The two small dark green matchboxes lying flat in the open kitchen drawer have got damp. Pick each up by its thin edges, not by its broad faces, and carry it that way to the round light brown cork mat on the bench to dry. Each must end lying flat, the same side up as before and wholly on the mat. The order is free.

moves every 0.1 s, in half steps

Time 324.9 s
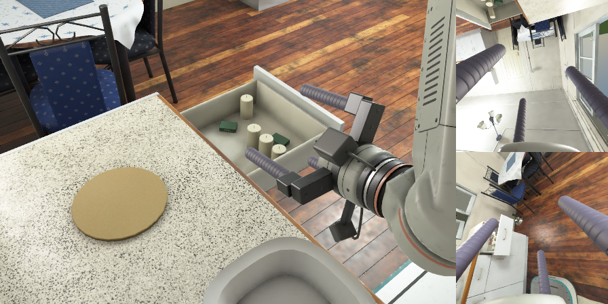C543 R683627562421545541545497589116e797631468 L520598362453530583413503450116e571518382

R501498498 L501500498
hold
L500500500
L500502504498502499500
L498506511499506497500e501500503
L495510516498508496500e502500501
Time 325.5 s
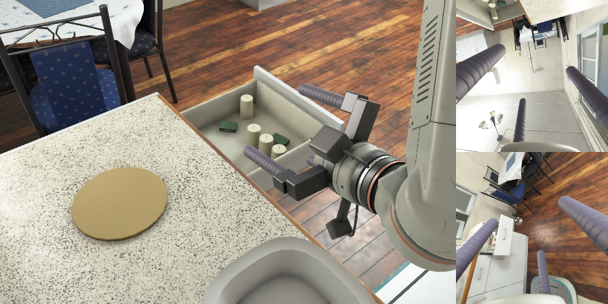C543 R684627562421545541545497589116e797631468 L519599364456531584412504453116e571518383

L493514519496508495500e500500507
L495516525496510495500e500502512
L496518530494512494500e502502513
L496522535491514495500e504500514
L495526539491516495500e503500515
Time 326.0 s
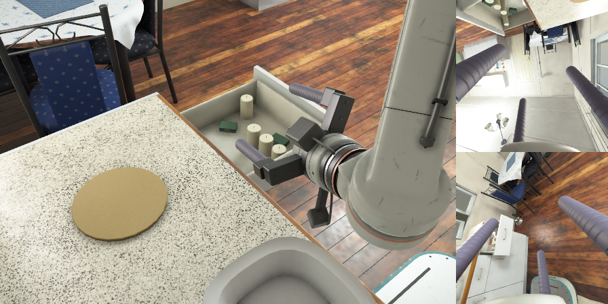C543 R684627562421545541545497589116e797631468 L518604373468538587407506463116e571518385

L498530543490518494500e501504517
L499534546487520495500e505502519
L502536548485522494500e504502521
L506540550482524494500e505504524
L506544552481526496500e505504524
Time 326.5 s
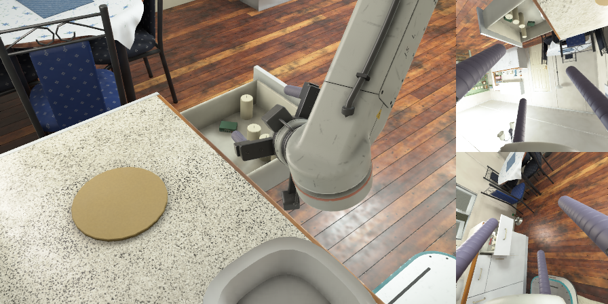C543 R684627562421545541545497589116e797631468 L518615387488551585402507482116e572519390

L508546553480528498500e505504524
L511546553477530500500e508504526
L513548552476534502500e508504526
L514552550475536504500e506504525
L514552548475536506500e507506527
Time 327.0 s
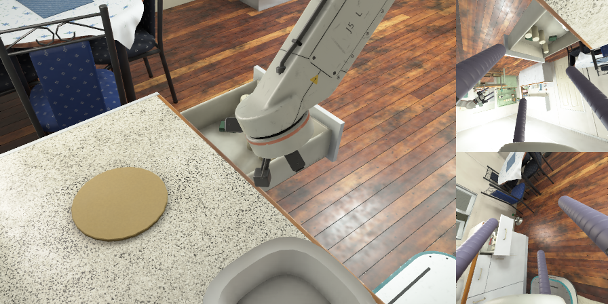C543 R684627562421545541545497589116e797631468 L521629402513569571401505513116e574520396

L515550546476538509500e509506528
L515550546475542511500e512506528
L515550546476544514500e512506528
L510548546478544517500e512506530
L507546544479546520500e512506530
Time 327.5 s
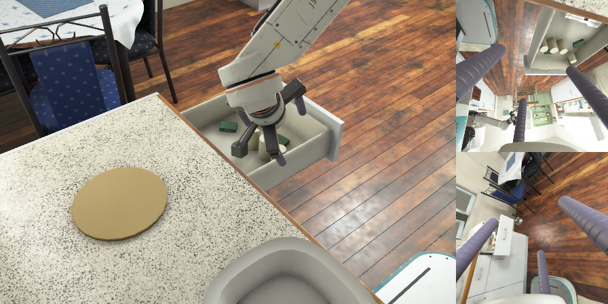C543 R684627562421545541545497589116e797631468 L525644416527585545414500551116e576522404

L503542546481548521500e512506528
L502538548482548522500e513506526
L500536551484548523500e514506527
L498532555487548525500e513508526
L498528559490548524500e514508524
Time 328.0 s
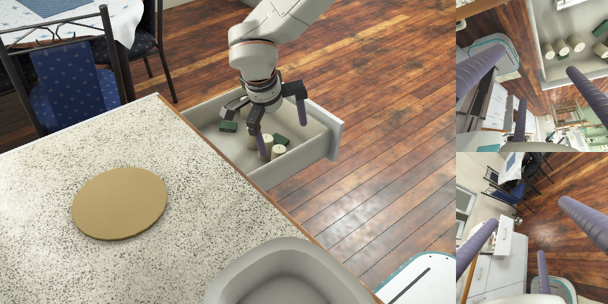C543 R684627562421545541545497589116e797631468 L525654431522596519448495585116e580524411

L498526562493546524500e512508523
L496522565495546525500e512508523
L497518568497544524500e511508520
L501516570500542523500e512508519
L502512571501542522500e510508518
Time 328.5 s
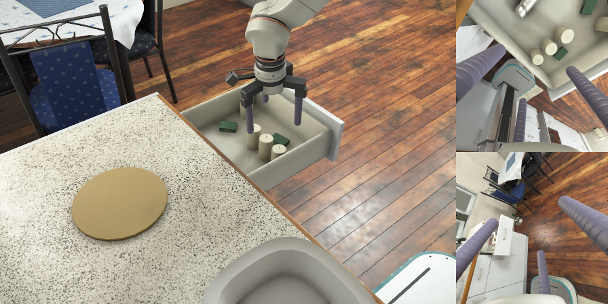C543 R684627562421545541545497589116e797631468 L525660450506599509490492599116e583526417

L506508569502540520500e509506517
L509506568503536518500e509506517
L510504566504532516500e508506514
L511504560505528515500e506506513
L512502554506526513500e507506511
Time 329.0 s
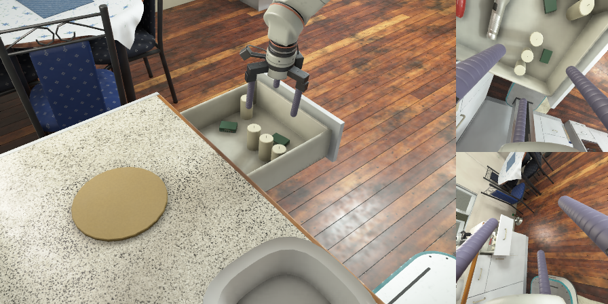C543 R684627562421545541545497589116e797631468 L527662469493599512524490597116e586527421

L513500549505524512500e506506510
L512498542504520509500
L510496534505514508500
L507498523504510505500
L505498515502508504500
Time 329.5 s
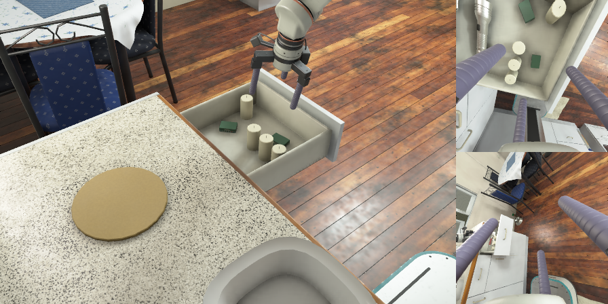C543 R684627562421545541545497589116e797631468 L530662479488598516539490591116e588528423

L503498506
hold
hold
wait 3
L499498495
hold
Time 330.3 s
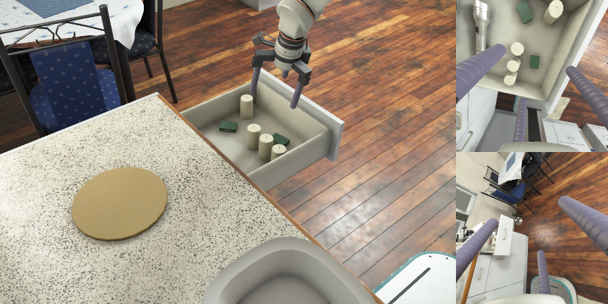C543 R684627562421545541545497589116e797631468 L531662480487598517540490591116e588528423

hold
hold
L501516503500500500460
L502538513500502500460
L502558524500502500460
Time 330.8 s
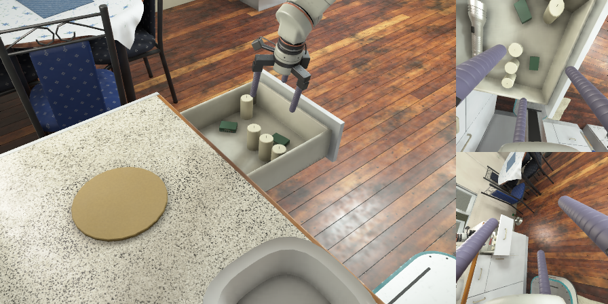C543 R684627562421545541545497589116e797631468 L531667482487598516541490591104e587530425

L501572531502500501460
L502584529502500501468
L502586524
L502582513
L500576500
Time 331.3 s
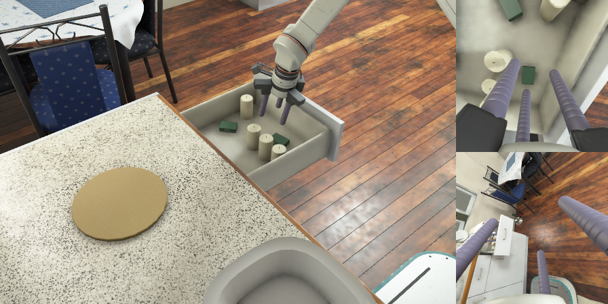C543 R684627562421545541545497589116e797631468 L531691488487598516541490591060e580546436

L500564493
L499550490
L500536493
L500526496
L500512496
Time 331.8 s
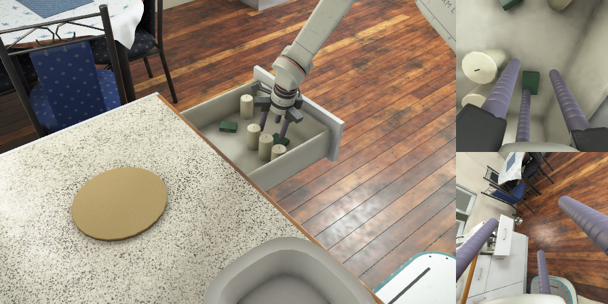C543 R684627562421545541545497589116e797631468 L531702487487598517541490591060e574555439

hold
hold
L499498497
L498500499
L498508499
L500518500503502499500
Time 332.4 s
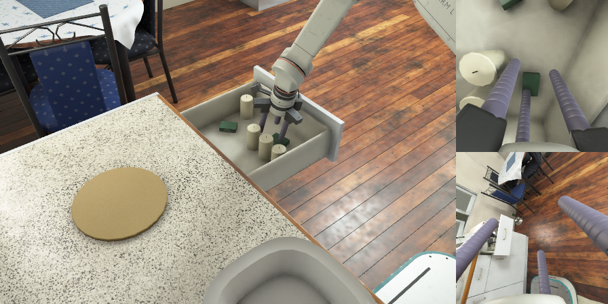C543 R684627562421545541545497589116e797631468 L531704487487598517541489591060e574556440

L500522500
L498520499
L498512499
L501508498
hold
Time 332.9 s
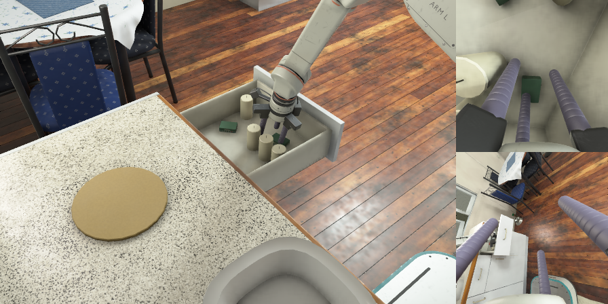C543 R684627562421545541545497589116e797631468 L531708487488598518542489590060e571560440

hold
hold
hold
L499498497500500500482
hold
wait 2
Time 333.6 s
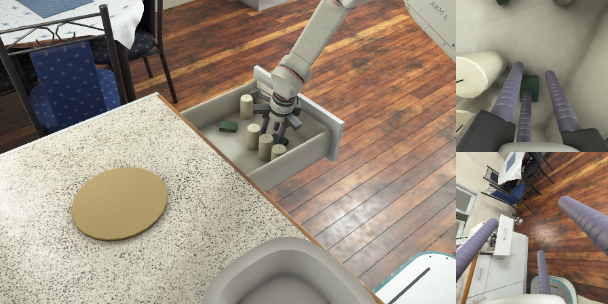C543 R684627562421545541545497589116e797631468 L531708487488598518542489590045e571560440

hold
L499488497
L499476497500498500496
L498458496500496500500
L497444494500494500500
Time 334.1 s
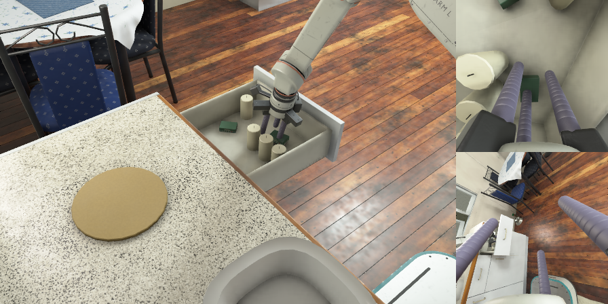C543 R684627562421545541545497589116e797631468 L531703487487598518540489591045e573556439

L493430489500492500500
L488422486500492500500
L489432484498494499500
L490450485498494499500
L492474490
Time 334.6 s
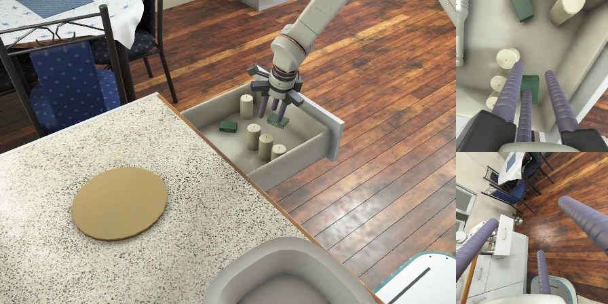C543 R684627562421545541545497589116e797631468 L528685484486598517534489593045e579543434

hold
hold
hold
L492482486500498500500
L483464474500496500500
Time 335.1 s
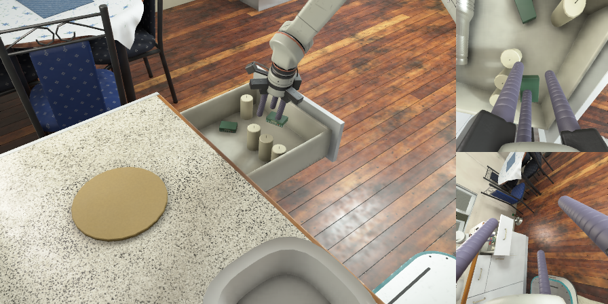C543 R684627562421545541545497589116e797631468 L527683483486598516533489594045e580542433

L468448460501494498500
L453442446501492498500
L443442436500490500500
L439448429500486500500
L436452427500484500500
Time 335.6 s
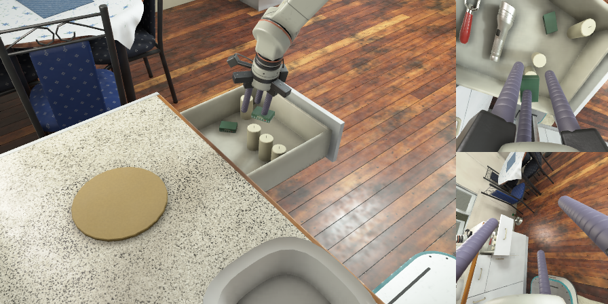C543 R684627562421545541545497589116e797631468 L514669469485598516525488596045e576532421

L433454425500484500500
L431460424500484500500
L430464422498484499500
L430466422497482501500
L430470422499482502500
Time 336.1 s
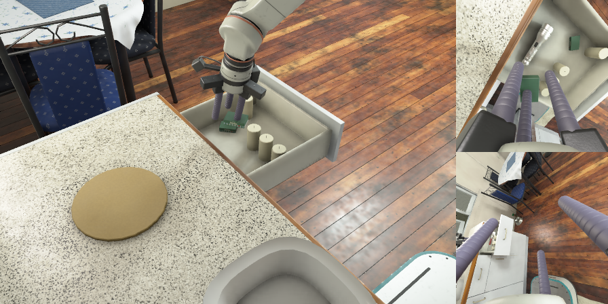C543 R684627562421545541545497589116e797631468 L495658448483598513509489599045e571528410

L430472422500482500500
L429476419500480500500
L428478418499480502500
L429480419499482502500e472514481
L428484421500482500500e467518481
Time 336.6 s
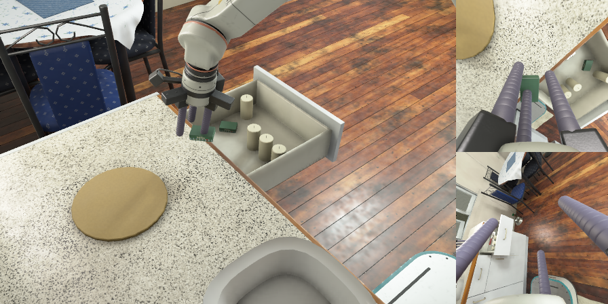C543 R684627562421545541545497589116e797631468 L475652427481598509491489599045e563529401

L427486420500482500500
L426490417499484502500
L428494418501484503500
L429498419501484503500
L429500419500486500500
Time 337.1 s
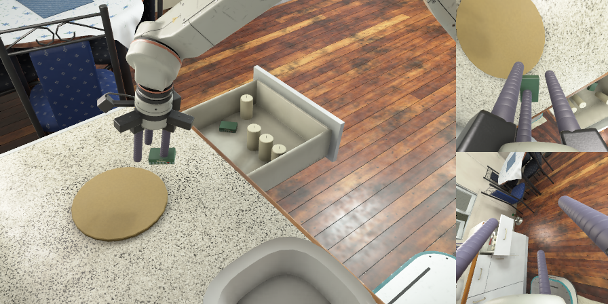C543 R683627562421545541545497589116e797631468 L455649405479598507476488596045e552536392

L430508422500488500500
L434514426499490502500
L442522433499492502500
L450528443501494503500
L461534456
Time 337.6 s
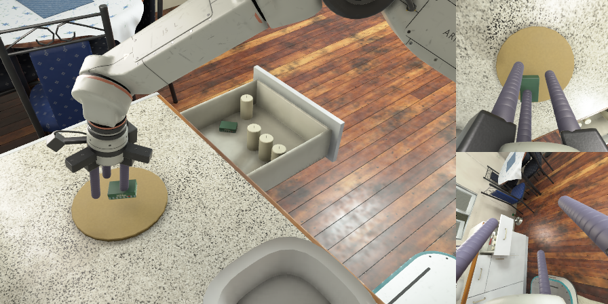C543 R683627562421545541545497589116e797631468 L437655386479598505467489594045e539550382

L473536468
L484534479
L493530489
L496522495
L499514497
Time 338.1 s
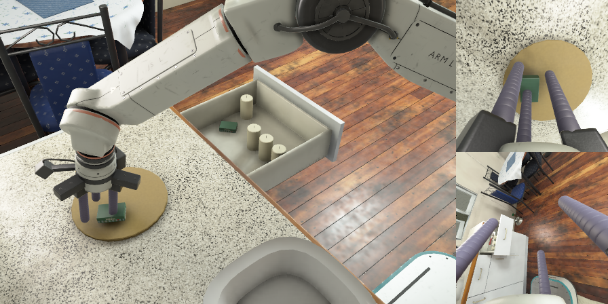C543 R683626562421545541545497589116e797631468 L432664381479598505467488594045e534558379

L503506499
L503500499500500500513
hold
hold
hold
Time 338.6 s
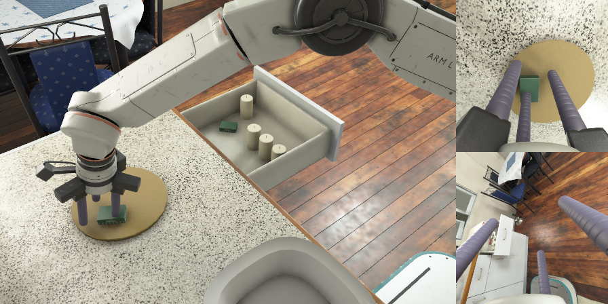C543 R683627562421545541545497589116e797631468 L432665381479598505467488594058e534559379

hold
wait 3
L504496500
hold
hold
hold
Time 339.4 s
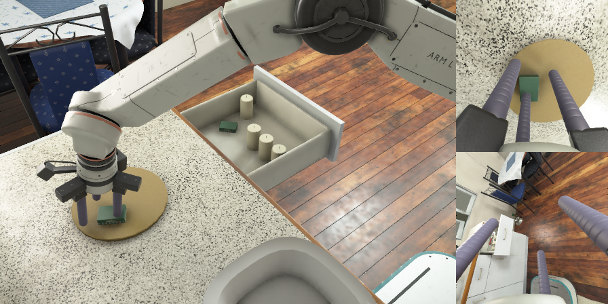C543 R683627562421545541545497589116e797631468 L433665381479598505467488594058e534558379

L506480501
L511458504501500503500
L520438517
L530428532501500505500
L540430554500500507500
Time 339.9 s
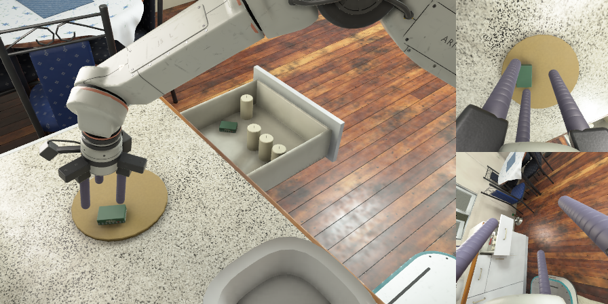C543 R683626562421545541545497589116e797631468 L436653385476597506468487594058e540548381

L547444570500500507500e552442549
L551460579502500508500e552450554
L551474583503500506500
L551484586501502505500
L551494586500502507500
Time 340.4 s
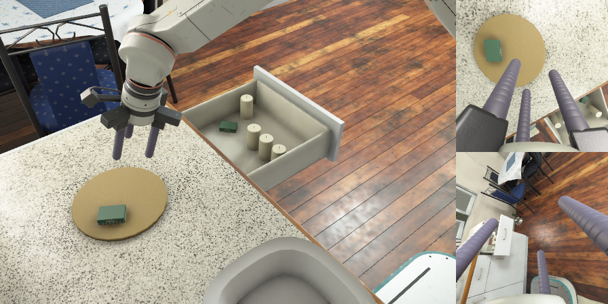C543 R683627562421545541545497589116e797631468 L450644407469595507469483594058e555534395

L550500588501500505500
L550504588502500504500
L550512588
L550516588500500500500
L549520587
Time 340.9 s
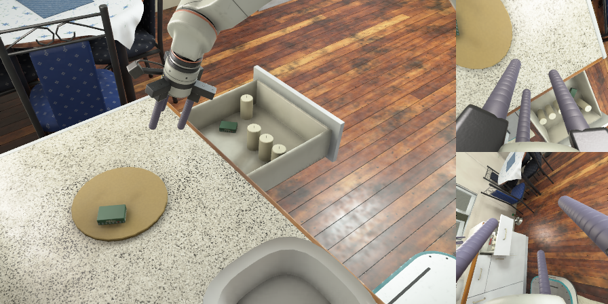C543 R684627562421545541545497589116e797631468 L464646431465593507470482593058e566532410

L547524586
L547528586
L545530585
L543534584500502500500
L543538581
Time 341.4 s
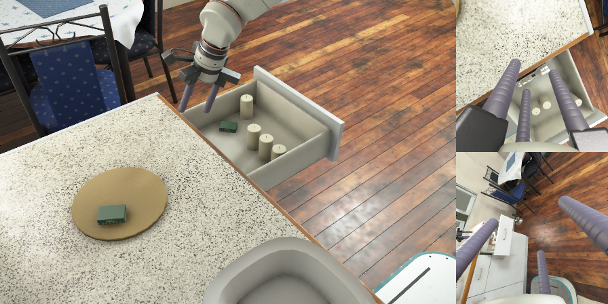C543 R684627562421545541545497589116e797631468 L477654456465594507470482594058e575537426

L541542580
L541544580
L538550578
L536554577
L533558573
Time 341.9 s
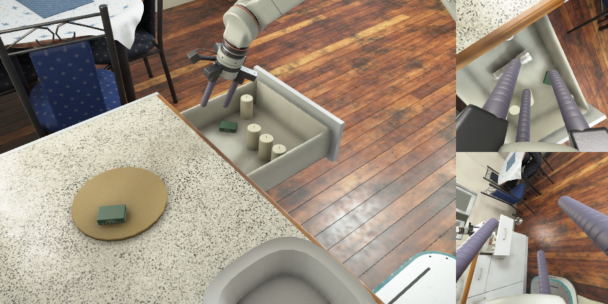C543 R684627562421545541545497589116e797631468 L488668478465594507470482594058e582549440

L530562571e517570550
L526568566e515576546
L523574560e505578538
L516574547e497574528
L509572536e492570521
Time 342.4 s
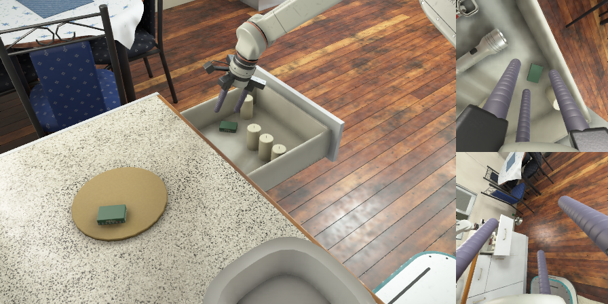C543 R684627562421545541545497589116e797631468 L495687496466594507470482594058e585569451

L503562523e489562514
L499552513e488554509
L496538507e488542505
L495526501e492530502
L497512498e493516500
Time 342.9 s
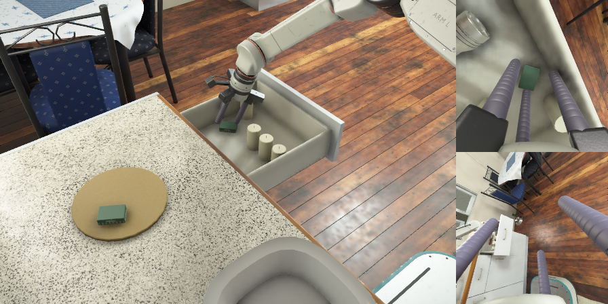C543 R684627562421545541545497589116e797631468 L495701501465594507470482594058e582581453

Le496508500
L499498497500500500500
hold
hold
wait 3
L498498496
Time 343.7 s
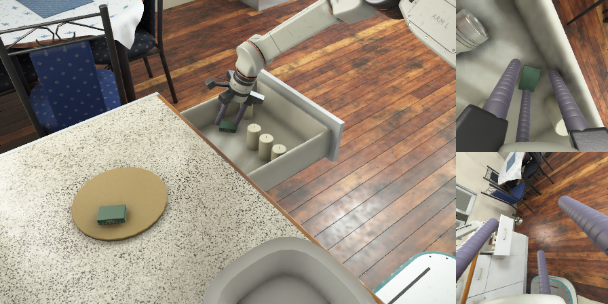C543 R684627562421545541545497589116e797631468 L495702501465594507470482594058e582582453

hold
hold
hold
L497508498
L497518498500502500500
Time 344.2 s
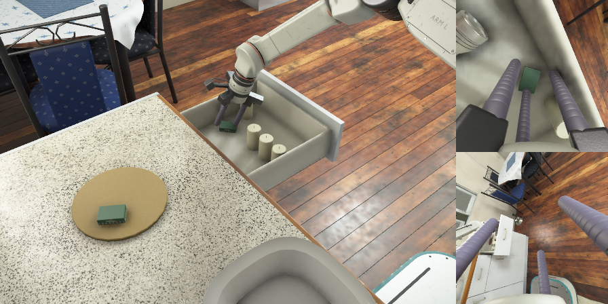C543 R684627562421545541545497589116e797631468 L494703500465594507470482594058e581582453

L495522497
L497518498
L498514499
L498506499
L499502497
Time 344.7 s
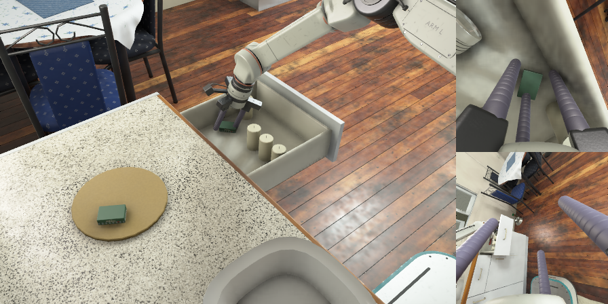C543 R684627562421545541545497589116e797631468 L493707501465594507471482594058e580586453

L499500497
hold
hold
L499498497500500500483
hold
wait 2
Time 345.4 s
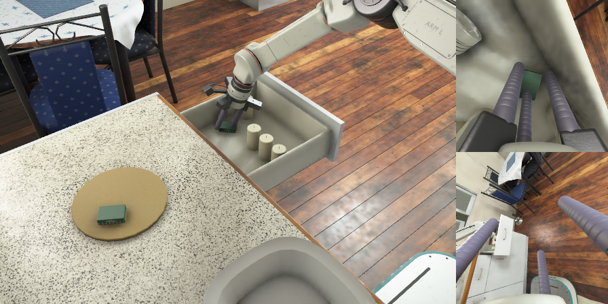C543 R684627562421545541545497589116e797631468 L493707501465594507471483594043e579587453

L502496497
L502488497
L502476497500500500497
L503460495
L502444492
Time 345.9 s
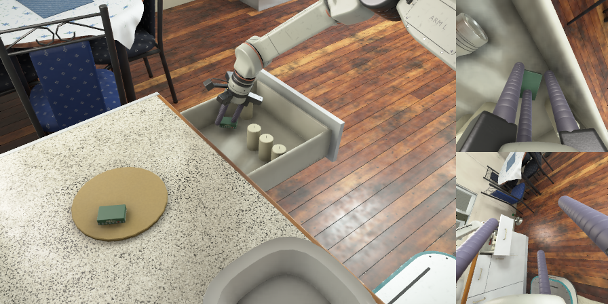C543 R684627562421545541545497589116e797631468 L494701500465594507471483594043e581582453

L502432485500498500500
L499426478
L497434477
L494450478
L496476486
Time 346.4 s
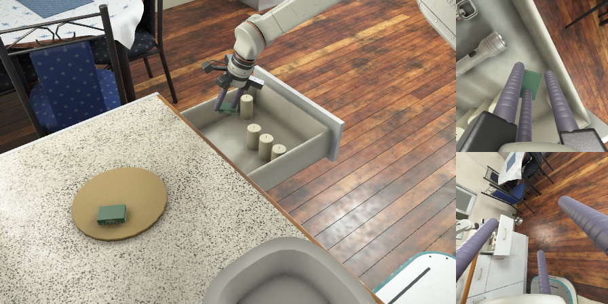C543 R684627562421545541545497589116e797631468 L493685496465593507470482594043e584568450

L499492495
hold
hold
L496482486
L492464474
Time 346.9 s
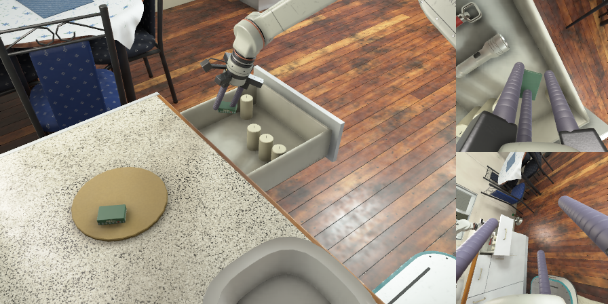C543 R684627562421545541545497589116e797631468 L493682494465594506470483594043e584566449

L484446460
L478436447
L470432436
L464434428
L460440423
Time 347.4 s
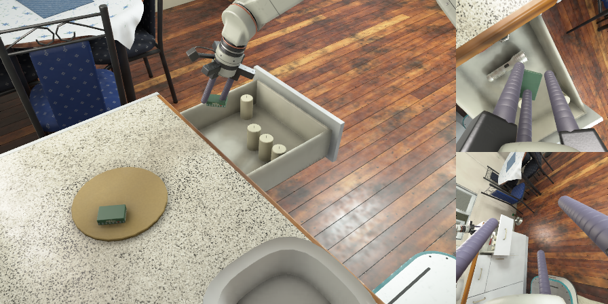C543 R684627562421545541545497589116e797631468 L485665478465593507471482594043e581551441

L457448419
L454456417500498500500
L451462413
L450466412500498500500
L449472409500496500500
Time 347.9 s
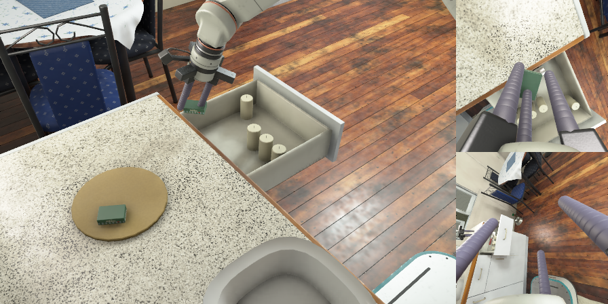C543 R684627562421545541545497589116e797631468 L472654455465593506469482593043e573541427

L448478411500496500500e464492463
L448482411500496500500
L446486410500496500500
L445492407500496500500
L447500408500496500500
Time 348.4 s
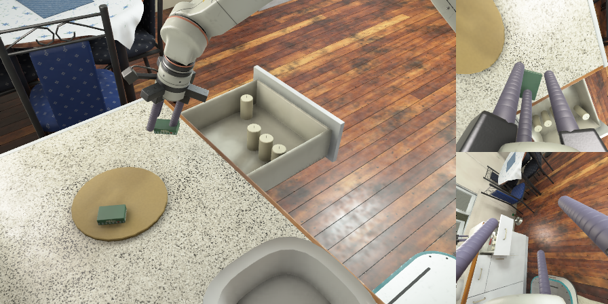C543 R684627562421545541545497589116e797631468 L457651431465594505466482592043e562538414

L446504410
L448508416499498502500
L450512419
L457518428500498500500
L462524438
